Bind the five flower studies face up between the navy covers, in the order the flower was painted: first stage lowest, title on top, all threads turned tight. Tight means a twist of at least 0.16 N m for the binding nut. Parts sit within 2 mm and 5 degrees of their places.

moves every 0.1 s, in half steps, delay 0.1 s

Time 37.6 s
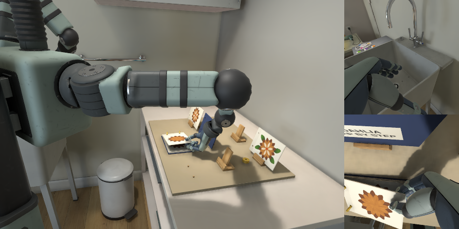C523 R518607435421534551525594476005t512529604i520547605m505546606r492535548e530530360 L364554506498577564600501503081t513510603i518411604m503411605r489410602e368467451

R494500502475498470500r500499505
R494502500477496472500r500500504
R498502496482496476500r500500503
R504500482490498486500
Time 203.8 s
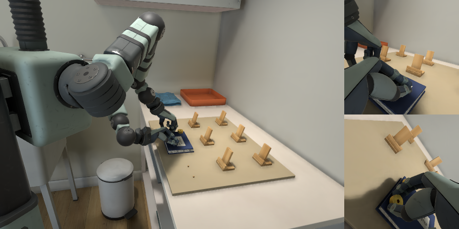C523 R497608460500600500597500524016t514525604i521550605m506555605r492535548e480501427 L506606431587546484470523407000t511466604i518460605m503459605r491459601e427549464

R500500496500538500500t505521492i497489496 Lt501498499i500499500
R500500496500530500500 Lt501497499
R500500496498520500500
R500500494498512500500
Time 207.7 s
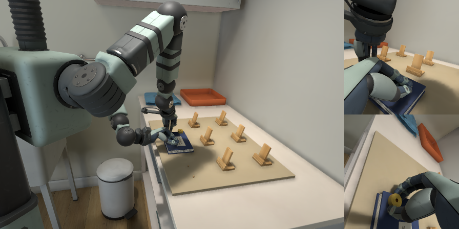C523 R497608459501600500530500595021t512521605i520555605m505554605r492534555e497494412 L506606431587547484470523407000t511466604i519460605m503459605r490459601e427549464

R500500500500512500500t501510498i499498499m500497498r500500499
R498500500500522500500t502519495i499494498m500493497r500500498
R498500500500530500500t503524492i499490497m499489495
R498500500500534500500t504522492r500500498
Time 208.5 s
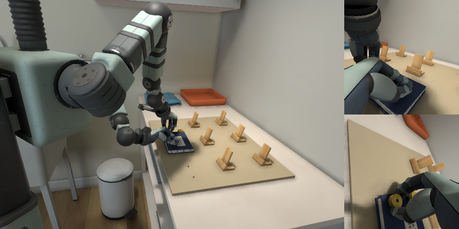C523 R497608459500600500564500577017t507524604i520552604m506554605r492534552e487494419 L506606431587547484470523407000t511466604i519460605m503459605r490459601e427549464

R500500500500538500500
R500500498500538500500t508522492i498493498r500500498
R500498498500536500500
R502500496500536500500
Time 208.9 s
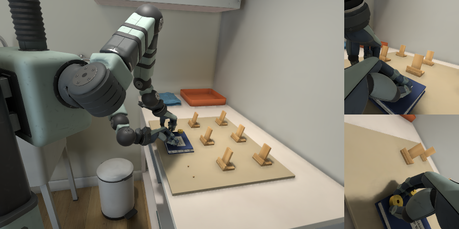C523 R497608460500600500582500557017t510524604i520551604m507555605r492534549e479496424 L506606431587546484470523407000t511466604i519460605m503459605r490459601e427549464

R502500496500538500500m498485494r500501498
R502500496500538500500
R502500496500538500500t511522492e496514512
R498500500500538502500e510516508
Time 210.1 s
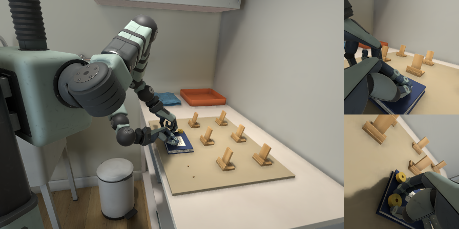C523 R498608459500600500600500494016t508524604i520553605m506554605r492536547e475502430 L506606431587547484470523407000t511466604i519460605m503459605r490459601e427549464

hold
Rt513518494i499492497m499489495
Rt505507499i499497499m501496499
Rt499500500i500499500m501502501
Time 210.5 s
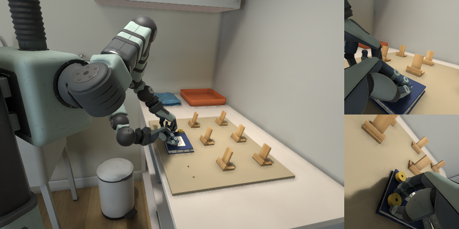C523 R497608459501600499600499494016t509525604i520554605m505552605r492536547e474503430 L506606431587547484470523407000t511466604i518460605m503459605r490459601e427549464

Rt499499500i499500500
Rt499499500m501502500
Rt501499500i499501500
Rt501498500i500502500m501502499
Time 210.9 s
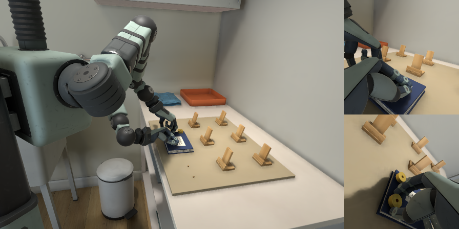C523 R497608460501600500600499493021t507522604i520555605m506556606r492536547e474503430 L506606431587546484470523407000t511466604i518460605m503459605r490459601e427549464

Rt502494500i500507500m500507499r500499502
R500500498t503494500m499507499r500499504
Rt504496500i500504500m499505500r500499505
Rt503499500m499501500r500499505
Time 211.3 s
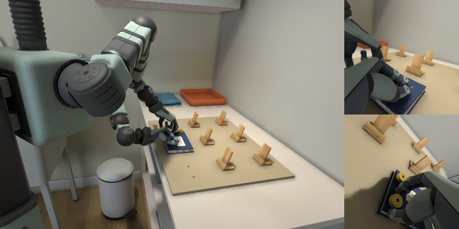C523 R497608460501600500600499494032t510517604i520561605m506562605r492535550e474503430 L506606431587546484470523407000t511466604i518460605m503459605r490459601e427549464

Rm500499500r500499504
hold
Rt501500500r500500502
Li500498500
R500500500500498500500
R500500500500484500500
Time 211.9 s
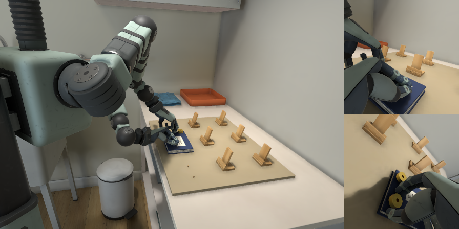C523 R497608459501600500600499494033t512517604i520562605m506562605r492534555e474503430 L506606431587546484470523407000t511466604i518460605m503459605r490459601e427549464

R500500498500466500500
R502498498500440500500
R502498500500416500500
R500500500500404500500e553474463
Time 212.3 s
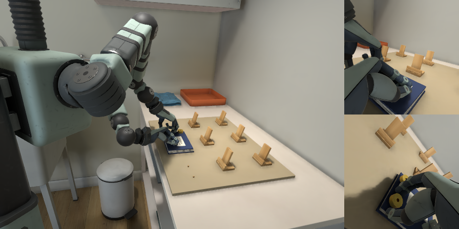C523 R497608460501600500598500519033t512517604i520562605m506562605r492534556e476500428 L506606431587546484470523407000t511466604i518460605m503459605r490459601e427549464

R500500498500406500500i500499500
R502498498500424500500t500504500i500495500m500496500
R502498500500446500500
R500500500500470500500i500495500m500496500
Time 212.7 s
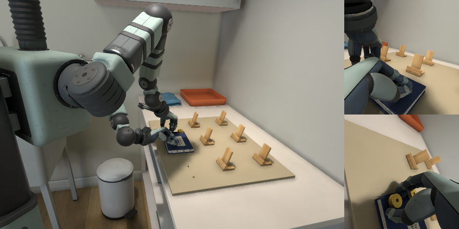C523 R497608459500600500566500575031t512517604i520560605m506561605r492534556e488495419 L506606431587546484470523407000t511466604i518460605m503459605r490459601e427549464

Rt500503500i500495500m500495500
Rt500503500i500495500
Rt500503500i500495500m500496500
Rt500499500i500499500m500495500
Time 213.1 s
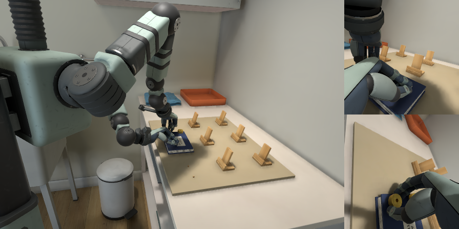C523 R497608459500600500555500583022t512521604i520555606m506555605r492534556e492495416 L506606431587547484470523407000t511466604i518460605m503459605r490459601e427549464

Rt501500500i500498499m500499500
R498500500500504500500t501509498i499494498m500497498r500500499
R498500498500510500500t502519495i499490497m499494497r500500497
R498500498500520500500t502523493i498488496m499491496
R498500500500530500500
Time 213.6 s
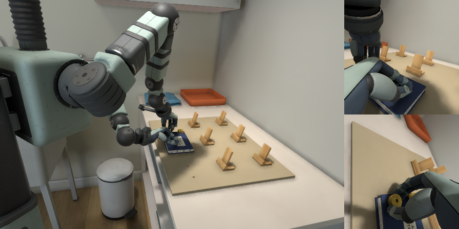C523 R497608459500600500559500581019t512522604i520553605m506554605r492534555e491495417 L506606431587547484470523407000t511466604i518460605m503459605r490459601e427549464

R500498500500534500500t503522493i498487496m500489496r500500498
R500498500500536500500t503520493i498488496m500490496r500500498
R500500498500536500500t503516495i498491497m500491496r500500498
R500500498500536500500t504519494i498491497m499489496r500500498 Lt501498499
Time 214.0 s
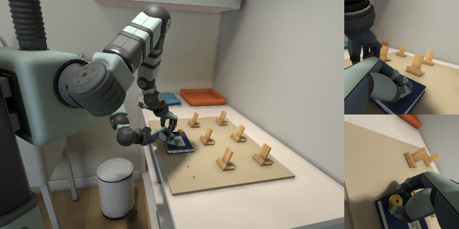C523 R497608460500600500576500565016t511524604i521551605m506554605r492534552e485496422 L506606431587546484470523407000t511466604i518460605m503459605r490459601e427549464

R500500498500538500500t505521493i498489497m499488495r500500498
R502500496500538500500t506523491i498489496m498486494r500500498
R502500496498536500500t507523491r500501498
R502500494498536500500t509523491
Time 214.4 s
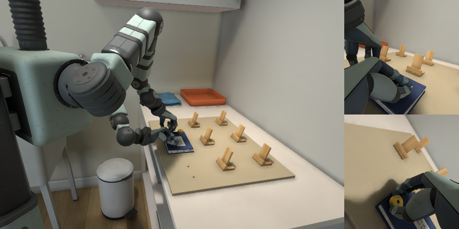C523 R497608460500600500591500542016t509524604i521549605m506555605r492534549e479498426 L506606431587546484470523407000t511467604i518460605m503459605r490459601e427549464

R502500494500538500500
R502500496500538500500
R502500496498536500500t511522492i496489496r500501499
R502500494498536500500
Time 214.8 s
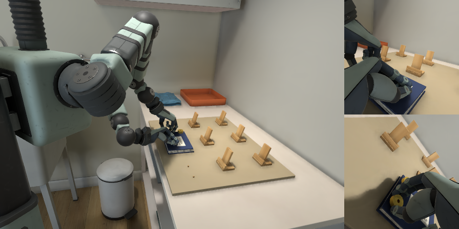C523 R497608460500600500599500516014t507525603i521550605m504555605r492535548e476500428 L506606431587546484470523407000t511467604i518460605m503459605r490459601e427549464

R502500494500530500500 Lt501497499
R502500494500522500500t513522491m501485493
hold
Rt514523491
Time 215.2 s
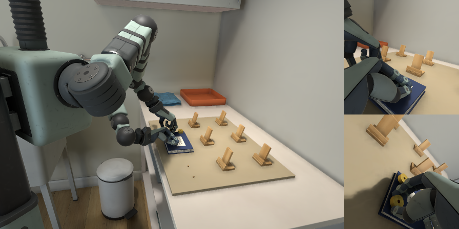C523 R497608460501600501600499496015t507525603i521550605m504555605r492536547e475503430 L506606431587546484470523407000t511467604i518460605m503459605r491459601e427549464

hold
R500500494498502502500t515523491i497489495
hold
hold
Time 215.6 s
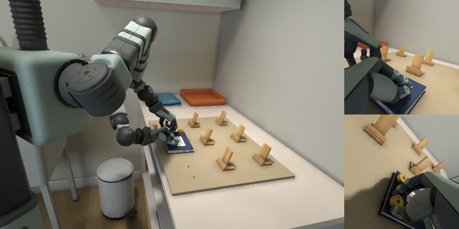C523 R497608460501600500600499494015t508525603i521550605m506555605r492536547e475503430 L506606431587546484470523407000t511466604i518460605m503459605r490459601e427549464

R500500494t513520493i497490496m499487494
Rt505509498i498496499m500494498
Rt498500500i500501500m501500500
Rt492498500m500501500
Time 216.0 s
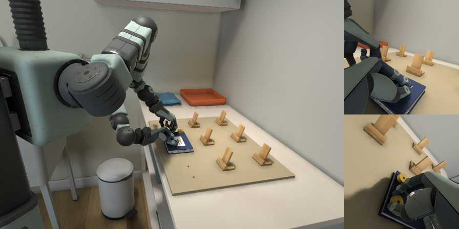C523 R497608460500600500600500494013t517526604i521549605m505555605r492536547e475503430 L506606431587546484470523407000t511466604i518460605m503459605r491460601e427549464

Rt493498500i500502500m500501500
Rt496499499m500501500
Rt497499499i499501500m500502500
Rt499495500i499506500m500505500r500499502
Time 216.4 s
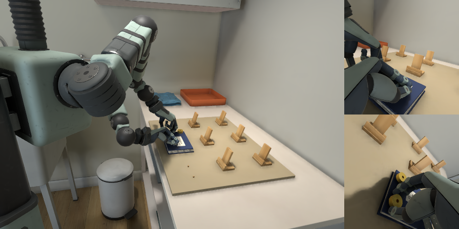C523 R497608460500600500600500493021t509522604i522553605m506557606r492536547e475503430 L506606431587546484470523407000t511466604i518460605m503459605r490459601e427549464

Rt502494500i500510499m500505499r500499504 Li500499500
Rt503496501i499508500r500499504
Rt504499501i499504500m500501500r500499505
Ri499500500r500499504
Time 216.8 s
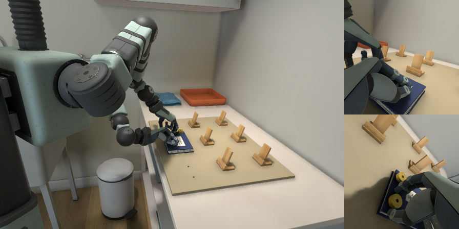C523 R497608459500600500600500493032t510517604i521562605m506562605r492535550e475503430 L506606431587546484470523407000t511466604i518460605m503459605r490459601e427549464

Rr500499504
Rt501500500i500499500r500500502
hold
hold
R500500498500482500500
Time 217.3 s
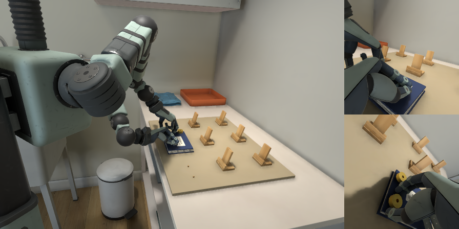C523 R497608459500600500600500494032t512517605i520562605m506562605r492534555e475503430 L506606431587546484470523407000t511467604i518460605m503459605r490459601e427549464

R500500498500462500500
R500500500500434500500
R500500500500410500500
R500498498500406500500
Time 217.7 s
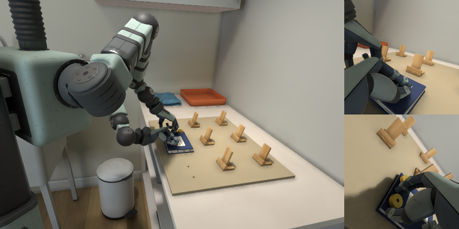C523 R497608460500600499598500522032t513517605i520562605m506562605r492534555e476500428 L506606431587546484470523407000t511467604i518460605m503459605r490459601e427549464

R502498498500410500500t500501500m500499500
R502498498502424500500t500505500i500496500m500495500
R502500498502444500500t500506500i500495500m500495500e561496459
R500500500500468498500i500495500m500494500
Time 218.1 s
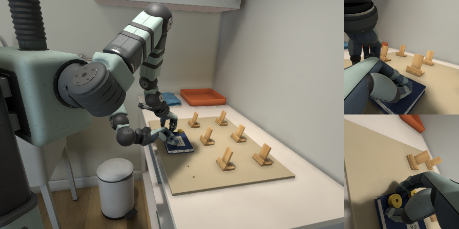C523 R497608459500600500564500576030t513518605i520561605m506560605r492534555e488495419 L506606431587546484470523407000t511467604i518460605m503459605r490459601e427549464

Rt500505500i500495500m500494500
R498498502500498500500t500505500i500495500m500494500
Rt500500499i500495500m500499500
R500500500t501508498i499497499m500496498
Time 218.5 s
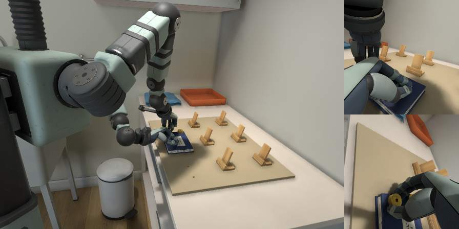C523 R497608459501600500553500585020t512522605i520555606m506554606r492534555e493494416 L506606431587547484470523407000t511467604i518460605m503459605r490459601e427549464

Rt502518494i499494497m499492496r500500498
R498500498500504500500t503527490i498490496m499488494
R498498500500510500500i498489496r500500497
R498498502500520500500i498488496
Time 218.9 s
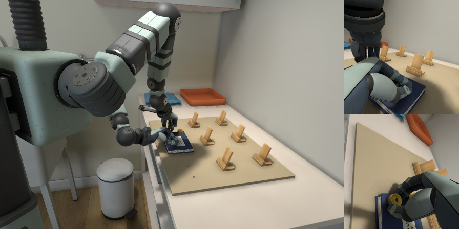C523 R497608459500600500554500584017t513524604i520555605m505553605r492534554e492494416 L506606431587547484470523407000t511467604i518460605m503459605r490459601e427549464

R500498502500530500500r500500498
R498498500500534500500r500500498
R500498500500536500500r500500498
R500500500500538500500
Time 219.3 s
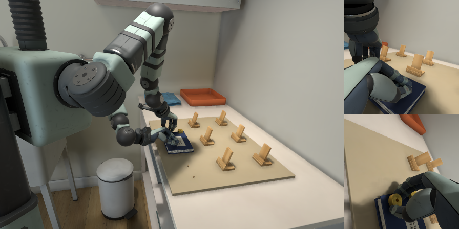C523 R497608459500600500569500572016t509525604i520553605m505553605r492534551e487495420 L506606431587547484470523407000t511467604i518460605m503459605r490459601e427549464

R500498500500538500500t509524491r500500498
R500498500500538500500
R500500498500538500500
R498500498500538500500t513524491m499487495r500501499
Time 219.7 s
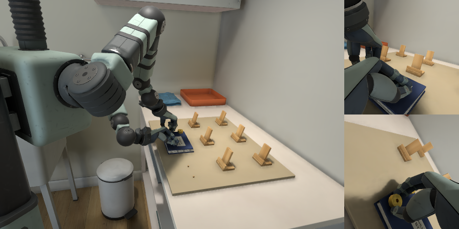C523 R497608459500600500586500550015t506525604i520552604m505553605r492534549e481497425 L506606431587546484470523407000t511467604i518460605m503459605r490459601e427549464

R498498498500538500500
R498498502500538500500
R498500502500538500500t515523491i497488496m500490495r500501499
R496498506502538500500i498486496m500493497
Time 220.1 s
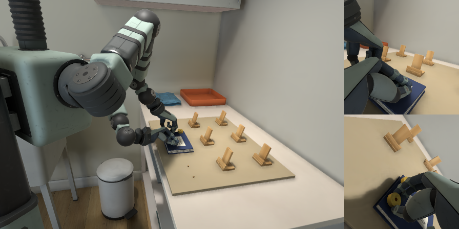C523 R498608458501600499597500524012t507527603i520554605m504549604r492535548e477499428 L506606431587547484470523407000t511466604i518460605m503459605r490459601e427549464

R496498508502536500500
R498498508502530502500 Li500499500
R498498508502522502500t508522491i497485495m500493496r499501499
hold
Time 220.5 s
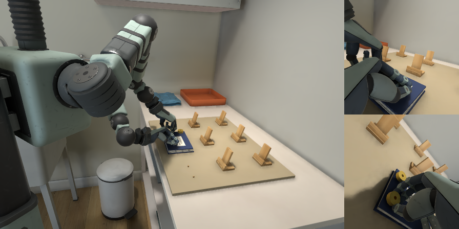C523 R498608458501600499600499499008t507530603i521555606m504545603r492536547e475502430 L506606431587547484470524407000t511466604i518460605m503459605r490458601e427549464

R498498508500504500500
hold
Rt510518493i497484495m500493497
hold
